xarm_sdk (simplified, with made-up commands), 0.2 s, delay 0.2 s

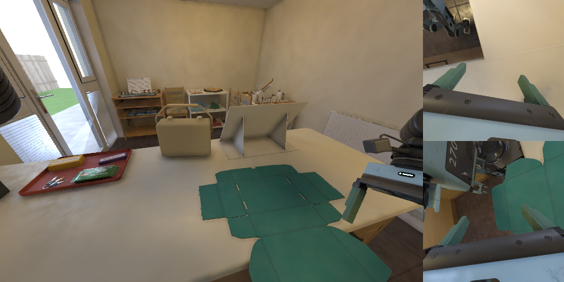R 381 -262 179, -54 37 -76, 83 35 -43, 110. L 67 526 256, 0 0 -100, 0 100 0, 110. Base. Head 10 29. Camera 199 15 438, 86 15 -49, 17 -99 0
right.set_servo_cartesian([380.6, -262.2, 178.6, -150.5, -29.7, 96.9])
right.set_gripper_position(850)
left.set_servo_cartesian([66.8, 526.1, 255.9, -180.0, 0.0, -180.0])
left.set_gripper_position(850)
base.move(0.0, 0.0, 0.0)
head.move(9.9, 29.1)

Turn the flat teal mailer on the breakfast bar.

right.set_servo_cartesian([409.4, -347.4, 137.2, -134.8, -26.8, 66.4])
right.set_gripper_position(804)
left.set_servo_cartesian([66.8, 526.2, 255.8, -180.0, 0.0, -180.0])
